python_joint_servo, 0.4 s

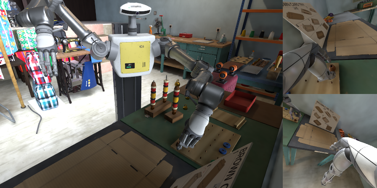R joints 30 147 -46 117 -33 33 162, 424 -473 1079, 0 0 -100, 100 0 0, 104, tips 9 -10 133, 25 112 135, 7 113 135, -11 113 131. L joints 72 26 -54 66 84 -58 12, 778 -26 830, -23 -27 -94, -76 65 0, 22, tips 14 -24 134, 16 -78 136, 7 -47 80, -11 -44 71. Torso joints 586. Base. Camera 1205 -360 1305, -84 31 -44, 34 94 1
right.servo_j([0.516, 2.564, -0.808, 2.050, -0.573, 0.584, 2.834])
right.gripper.move(0.104)
right.move_thumb(0.009, -0.010, 0.133)
right.move_index(0.025, 0.112, 0.135)
right.move_middle(0.007, 0.113, 0.135)
right.move_ring(-0.011, 0.113, 0.131)
left.servo_j([1.251, 0.453, -0.945, 1.149, 1.462, -1.010, 0.205])
left.gripper.move(0.022)
left.move_thumb(0.014, -0.024, 0.134)
left.move_index(0.016, -0.078, 0.136)
left.move_middle(0.007, -0.047, 0.080)
left.move_ring(-0.011, -0.044, 0.071)
torso.move(0.586)
base.move(0.000, 0.000, 0.000)

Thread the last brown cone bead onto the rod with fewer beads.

left.servo_j([1.246, 0.451, -0.946, 1.147, 1.459, -1.005, 0.201])
left.gripper.move(0.019)
left.move_thumb(0.015, -0.027, 0.134)
left.move_index(0.016, -0.073, 0.136)
left.move_middle(0.006, -0.047, 0.081)
